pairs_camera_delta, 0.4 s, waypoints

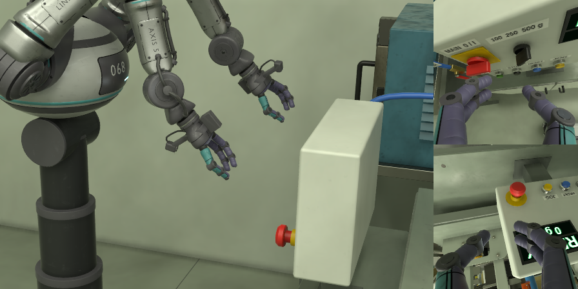R 17 40 1223, 61 75 24, 22 -46 86, 23, tips 0 -21 96, 8 13 97, -8 13 97. L 132 -67 1419, 66 70 25, -43 64 -64, 29, tips 0 22 97, 8 -19 97, -8 -19 97. Camera 1445, 2 -95 -31

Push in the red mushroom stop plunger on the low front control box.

R: position x=+25 y=+55 z=+47 rotation rx=-8.3 ry=+7.9 rz=-10.4 grip=-15 thumb thumb_x=+0 thumb_y=+7 thumb_z=+0 index index_x=+0 index_y=-3 index_z=+0 middle middle_x=+0 middle_y=-3 middle_z=+0 | L: position x=+1 y=+34 z=-6 rotation rx=+5.9 ry=+7.9 rz=-14.0 grip=-5 thumb thumb_x=+0 thumb_y=-4 thumb_z=+0 index index_x=+0 index_y=+1 index_z=+0 middle middle_x=+0 middle_y=+1 middle_z=+0
